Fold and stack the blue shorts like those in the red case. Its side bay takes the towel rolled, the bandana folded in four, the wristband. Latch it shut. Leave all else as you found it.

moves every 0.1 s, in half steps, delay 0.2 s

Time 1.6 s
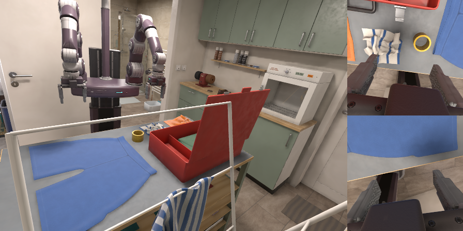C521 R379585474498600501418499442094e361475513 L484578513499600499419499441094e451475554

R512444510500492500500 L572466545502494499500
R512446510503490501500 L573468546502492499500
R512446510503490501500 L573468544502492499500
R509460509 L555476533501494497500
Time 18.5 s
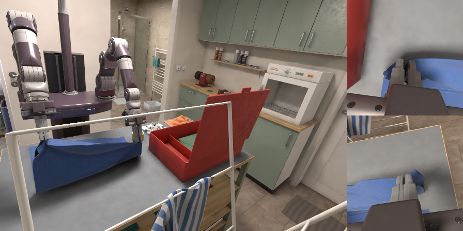C521 R400588383535582455421500439002e345499452 L472615442526591467421500438008e428511498

hold
hold
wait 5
R497508504 L497498504
R496518506
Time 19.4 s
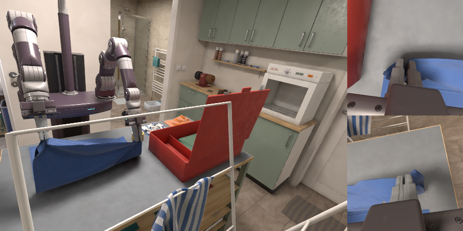C521 R401588383535582455421500439002e345499452 L472615443526591467421500438008e428511498

R495522507 L496498506
R495520507 L496498506
R496520509 L496498506
R497520508
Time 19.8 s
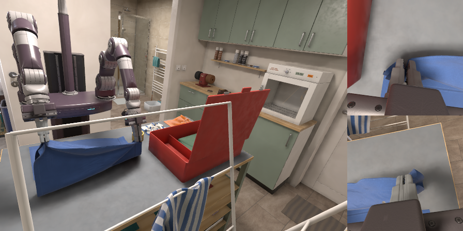C521 R400591383535582455421500439002e345500452 L472615443526591467421500438008e428511499

R496512506 L497498504
hold
hold
hold
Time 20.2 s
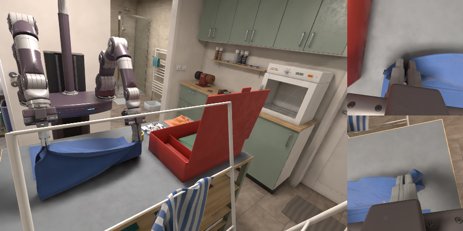C521 R400596385535582455421500438002e346501451 L471615444526591467421500438008e428511499

hold
B494500500
B482500500
B467500500
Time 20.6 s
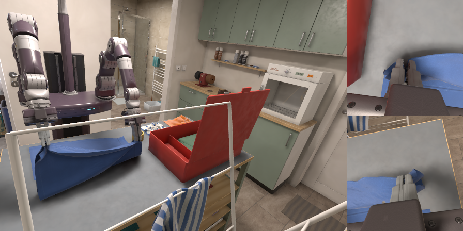C521 R400596385535582455421500439002e346501451 L471615444526591467421500438008e428511499

B455500500
B446500500
B442500500
R502500499 B446500500
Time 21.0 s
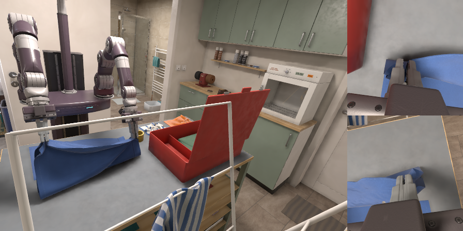C521 R392596394535582455421500439002e338501461 L464615453525591467421500438008e420510509

B453500500
B464500500
B480500500
hold
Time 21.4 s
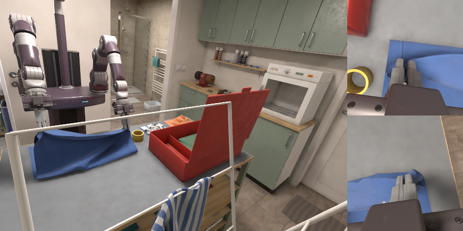C521 R377595413535582455421500439002e325501478 L449615472526591467421500438008e406511527

hold
hold
hold
hold
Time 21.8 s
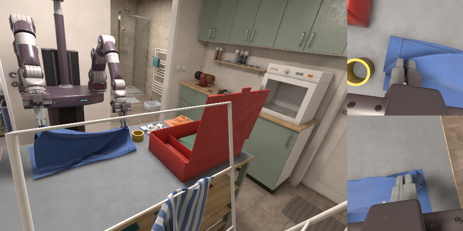C521 R375596417535582455421500439002e322501482 L446615476526591467421500438008e403511531

hold
hold
hold
hold
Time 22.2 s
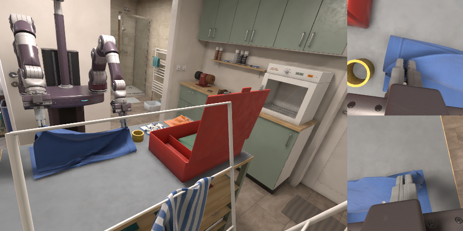C521 R375595417535582455421500439002e321501483 L446615476526591467421500438008e403510531

hold
hold
hold
hold
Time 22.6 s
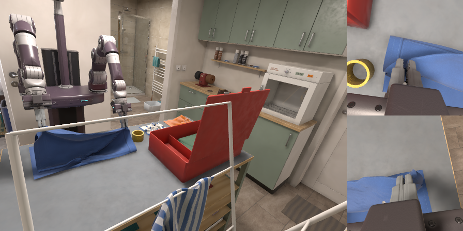C521 R375596416535582455421500439002e322501482 L446615475526591467421500438008e403511531

hold
R490498512496498497500 L494500505496500496500
R478498522493498495500e478500522 L488502513492500493500e497498504
R471496528489500492500e482500518 L484502517488500490500e490496512
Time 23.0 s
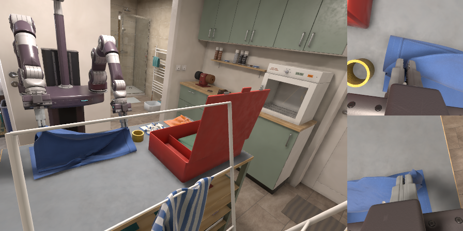C521 R375596417535582455421500439002e322501482 L446615475526591467421500438008e403511531

R471500530491500491500 L485502519488500490500
R475502526493502495500 L488502515491500491500
R482506522494502496500 L490502512492500493500
R486506521496500496500 L491502509493502495500
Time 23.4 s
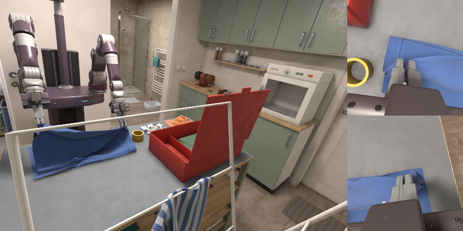C521 R370596422540577451422501437002e317500487 L443616478531586460421500438008e401510533

R479506522496500496500 L490504512493502495500
R470508529495502498500 L486506516492500493500
R463512534495502498500 L483508520491500491500
R464516536 L483510520492500493500
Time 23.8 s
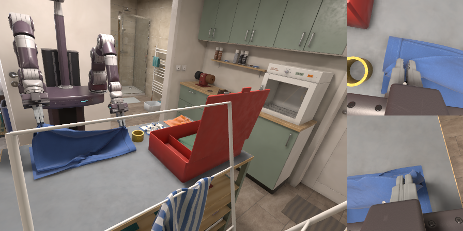C521 R366597426542574447422501438002e315500490 L442617480534583455421500439008e400510534

R466520535500502500500 L484514517494500496500
R466528535504502503500 L484516517496500496500
R466536535 L485518519496500496500
R468540534504502504500 L485520519496500497500
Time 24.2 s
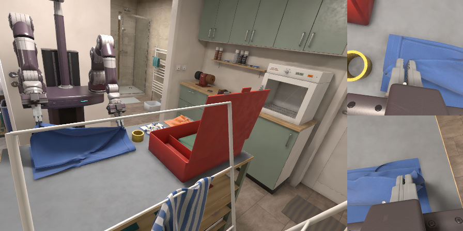C521 R359601433542572445421500439002e312500493 L438620484538578451421500439008e399511534

R468544534504502504500 L484522517496500497500
R470544533506500504500 L484524517
R471544532507500505500 L486524516499502498500
R474546529508502507500 L486524516
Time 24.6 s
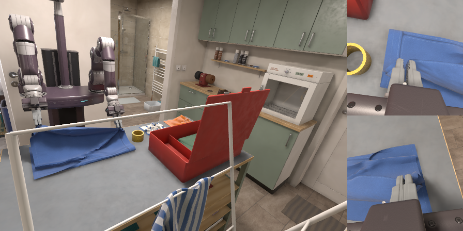C521 R352609441540575447420500440002e313502492 L435624487540576448421500439008e400514533

R476546528509502509500 L487522513
R477546525511500508500 L488522513
R479546524511500508500 L490522512
R481544521511502508500 L488522513
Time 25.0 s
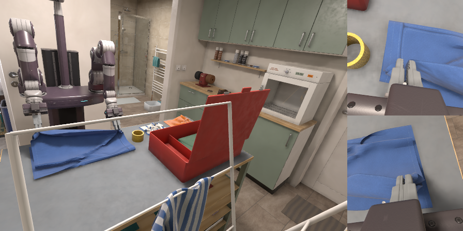C521 R347620447536579451420500440002e316506488 L432630490540575447420500440008e402518530

R482544518510502506500 L490520512
R484542517507500505500 L492520511501500502500
R488538515505500506500 L493520508
R488536513504500504500 L492516506503500501500
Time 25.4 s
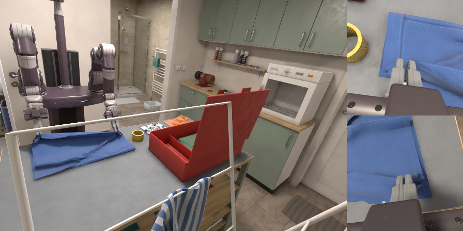C521 R343630451532585457419500441002e320512482 L430635492540575447420500440008e403522528

R489534510504500504500 L493516508
R491530509504502504500 L495516507503500501500
R493522508504502503500 L496510506
R496510504 L497504504
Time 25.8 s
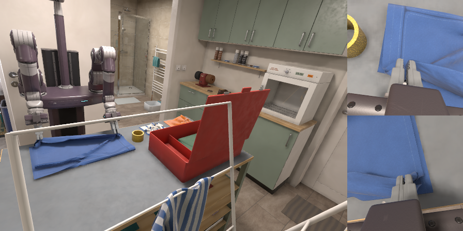C521 R341638453529587461419500441002e324518476 L429639494539576449420500440008e405526526

hold
L498498501500500500500
hold
hold
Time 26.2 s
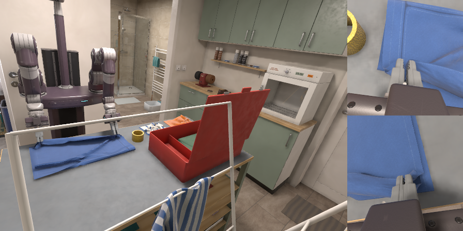C521 R340641454527588462419500441002e326521475 L428641494538577449420500440008e405527525

hold
L500498500
R498500501
hold
R498498501
hold
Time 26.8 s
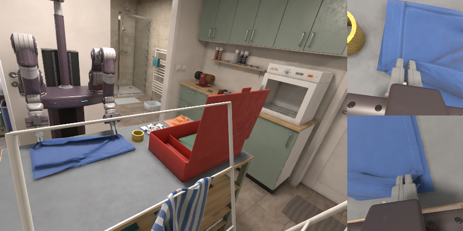C521 R341641454527588462419500441002e326521475 L429641494538577449420500440008e405527525

R498498501
R498504501 L499502503
R497508504 L497508504
R496510504 L496510506
R496510504500498500538 L496508506500500500531
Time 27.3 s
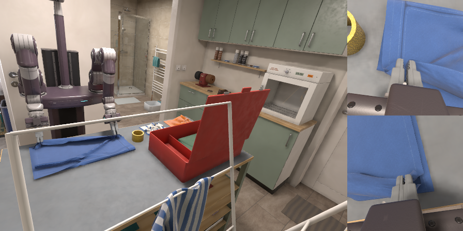C521 R340642454527588462419500441002e326521474 L428641494538577449420500440008e405527525

R497508504
hold
hold
hold
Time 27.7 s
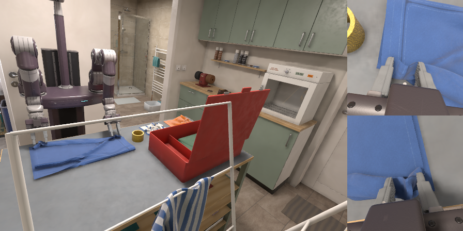C521 R340644455528588462419500441040e327524473 L428643495538577449420500440039e406529525

hold
R498498501
hold
R497496504500500500504 L497498504500500500504
R492486511504502503500 L490488512504500503500
R483472520507502505505 L483476520507500505505
R480462523510500506500 L478466527508500507500
R484458522511500508508 L476460528511500508507
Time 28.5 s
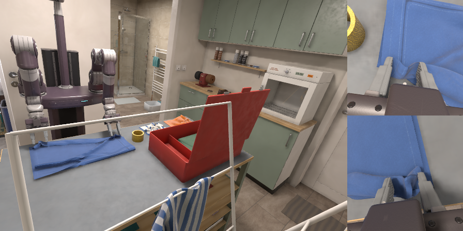C521 R340643455527589463419500441044e326522474 L427642496537578450420500440043e405528525

R490452516512498510500 L481458525513500509500
R497446508514498511509 L485456523515500512507
R502438504515496512500 L485450523517500516500
R506434504517496512510e469446545 L484448522520500517508
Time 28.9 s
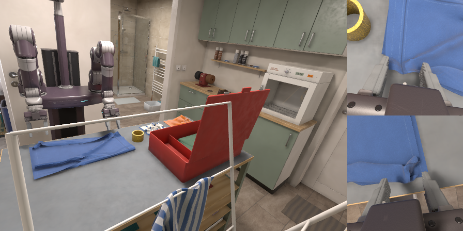C521 R336634459522593470419500441058e321511481 L423634501533584456420500440055e400517531

R510432506517496512500e470454542 L486444521522500516500e463446547
R510428506516496514506 L488442520522500516508
R513428509515494512500 L489442519522500516500
R514428511514492511503 L488438517522500518505
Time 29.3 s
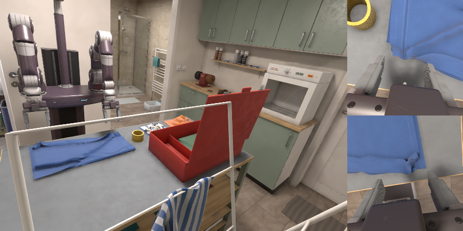C521 R337620460514597482421500439077e314499491 L420623506523592469420500440070e394504541

R520432512512492510500 L489436514520500517500
R523434515511492508504 L492436511518500513504
R527436518509492509500 L494438510515500512500
R530438519508492507500 L494438510514500511504
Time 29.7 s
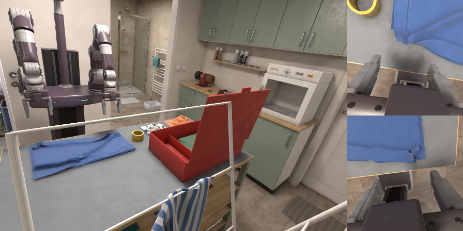C521 R340605462506599492424500435086e308494500 L418611510512598483420500440083e387497550

R530442519508492507500 L493440508513500512500
R530448519508494507504 L495444507512500510500
R528454520507494505500 L496450504511500508500
R527460518506494504500 L497454504510500506500
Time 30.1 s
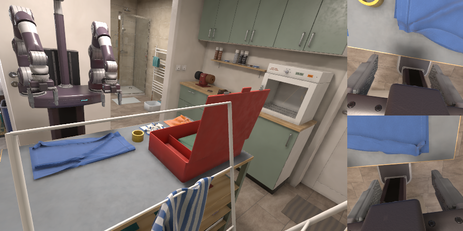C521 R346592466501600498428499431090e306492504 L416598512504600494420500440091e383493555

R515476512505496502500 L499470503
R504490504 L498490501504498503500
hold
R500500500 L500500500500500500500
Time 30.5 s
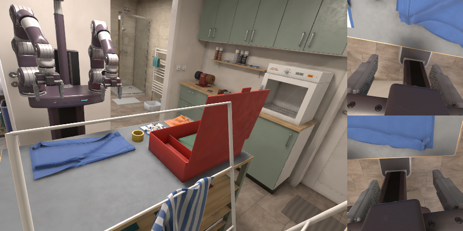C521 R351584469498600502431500428094e306491505 L416589513500600500420500440091e381492558

hold
L498498501
L498498501
R500504496500502500500 L498504492
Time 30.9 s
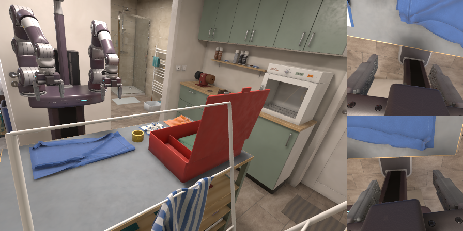C521 R351584469498600502431500428094e306491505 L416589513500600501420500439091e382492557

R506518486 L495516473
R511532477500504500500 L494526456
R512540470498506501500 L495532449500502500500
R513542469497506499500 L493538445
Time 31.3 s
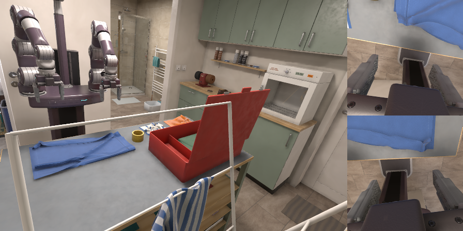C521 R352587467498600503430500429094e308491503 L415591509500600501420500439091e383492555

R512548470499506498500 L492542444
R512554470499508498500 L489546443
R512560470497508499500 L487552444498502501500
R512562470496508497500 L487558444
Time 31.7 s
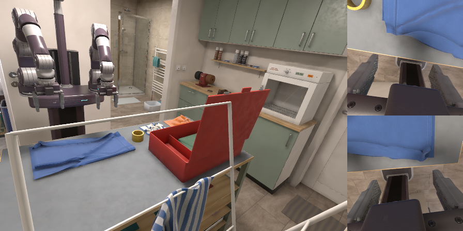C521 R355597460498600502426500432094e315494496 L413600497500600501420500440091e387497544

R511566472496508497500 L486560446
R508568476498510496500 L486562451497502499500
R507572479499510498500e543534452 L485566456e506526468
R506572481497508499500e526520471 L482566460e508546445
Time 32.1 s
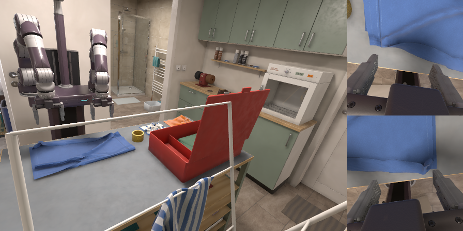C521 R358611454499600501422500437094e324500486 L411612485499600501419500441091e391504530

R505572484496508497500e537542459 L482566464500502500500e505528466
R504572487 L483566471e503550452
R500570491499504498500 L483566475e502550454
R498568492 L485564479e503548461
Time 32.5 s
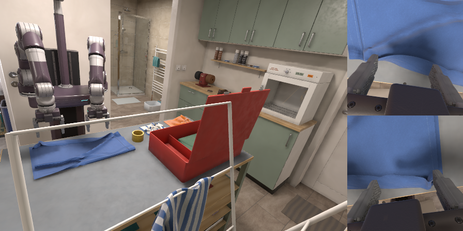C521 R359627450500600501418500442094e332509477 L407627476499600501418500442091e392514518

R497564495 L486560485e502546463
R498558496 L486556489
R496554497 L487554491
R497542499 L490540494
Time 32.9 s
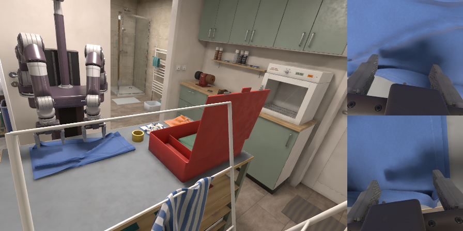C521 R359642448500600501418501443094e338519469 L404641472499600501418500442091e392524509

R498520501 L495518498
hold
L499498503
hold
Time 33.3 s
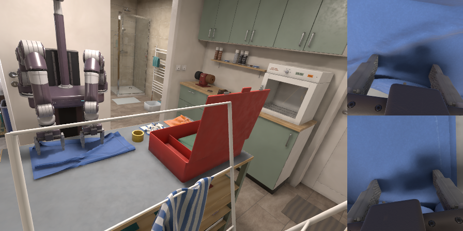C521 R358649447500600501418501443094e341526465 L402648470499600501418500442091e392531505

hold
L501498502
R501498502
hold
R501498502
hold
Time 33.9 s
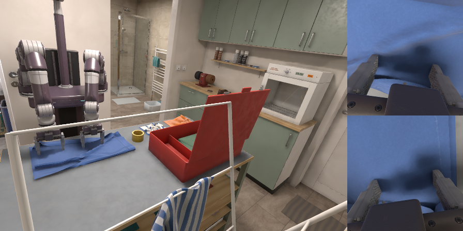C521 R359649447500600500418501443094e341526465 L402648471499600501418500442091e392531505

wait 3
Re496504506 Le501502497
hold
hold
R497496504 L496498506
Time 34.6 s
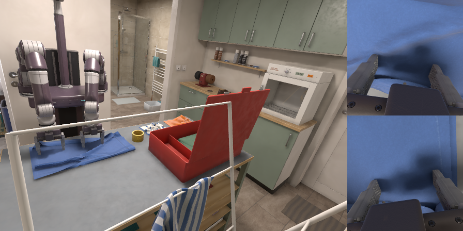C521 R359649447500600500418501443094e341526466 L402648471499600501418500442091e392531505

R492496511 L490500512
R488496515 L486498516
R485498519 L485496519
R483498520 L484498522
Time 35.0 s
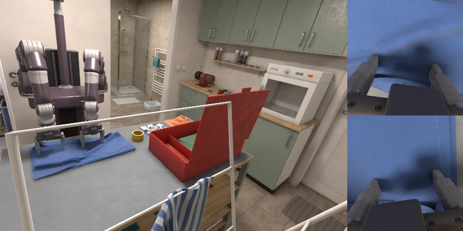C521 R358649448501600500418501443094e340526466 L401648472499600501418500442091e391530505

R482498522 L483500524
R482498522 L481498525
R481500525 L479498526
R481498525 L478498527
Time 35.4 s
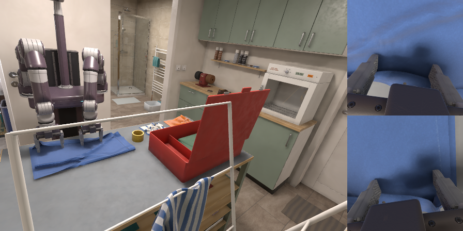C521 R355649452501600500418501443094e339525468 L398648476499600501418500442091e390528506

R478498527 L477498530
R478498527 L478498531
R478500527 L476498532
R478500527 L475498530
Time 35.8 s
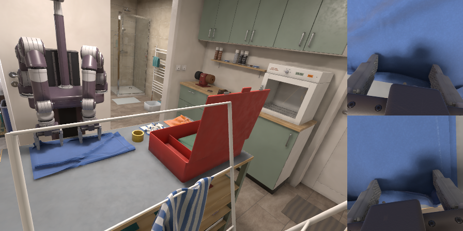C521 R351649457501600500418501443094e338523469 L394648481499600501418500442091e387526508

R476498528 L477498530
R476498528 L478498531
R478498527 L476498532
R479498526 L476498528
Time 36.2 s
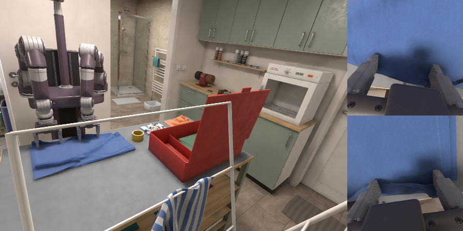C521 R346649463501600500418501443093e337522471 L389648488499600500418500442091e384524510

R479498526 L478498527
R479498526 L479498526
R480498523e479502524 L481498525e494498501
R482500522e488500515 L481500525
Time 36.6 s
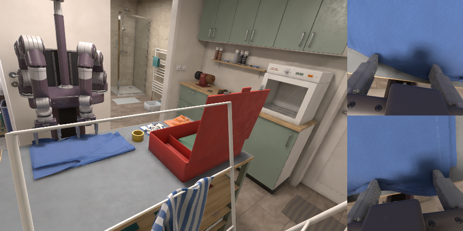C521 R342648468500600500418500443093e334522475 L384647494499600501418500442091e381523511

R485500519e497498508 L484498522
R487498518 L486498521
R486498516 L487498518
R488484513501500502500 L488486515
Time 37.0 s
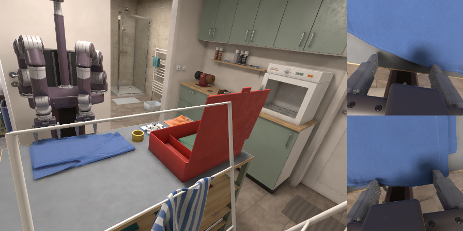C521 R338649472500600500418500443094e331522479 L380647499499600501418500442091e379522512

R492466511 L494466514503500501500
R496450506504500503500e490454512 L501450511504500503500
R500438504504500504500 L503440510504500503500e502454548
R499428503504498503500 L505432506504500503500
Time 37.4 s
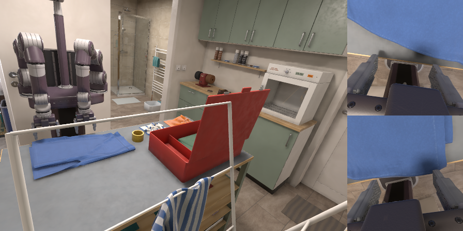C521 R336645475500600501418500443094e329518481 L378644502499600501418500442091e377518514

R501422502 L510424506
R505418497501498502500 L513420503503500501500
R508418494502496504500 L516418501503500501500
R512416489504496503500 L521418498504500503500
